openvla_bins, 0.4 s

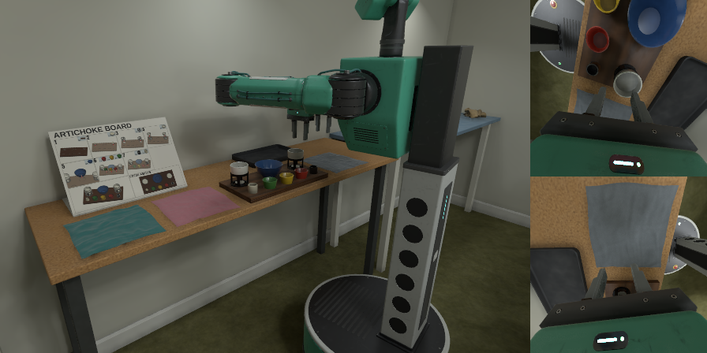R 275 -223 1615, 1 94 35, 75 23 -62, 46. L 152 -175 1480, 1 94 35, -76 -22 61, 46. Base. Camera 523, -1 -94 -35

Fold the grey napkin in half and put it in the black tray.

130 128 129 127 128 129 106 130 127 129 127 128 129 107 120 74 96
